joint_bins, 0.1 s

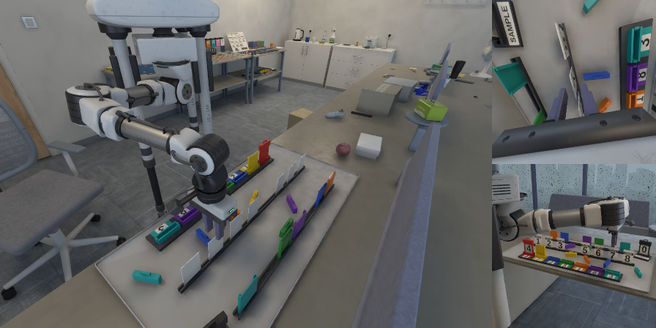R joints 52 99 -95 92 99 -86 -76, 787 -62 113, -1 0 -100, -91 -42 1, 26. Torso joints 577. Base. Camera 1147 -172 567, -73 39 -56, 46 89 2

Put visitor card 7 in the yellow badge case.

127 126 127 128 126 129 128 60 128 128 128 128
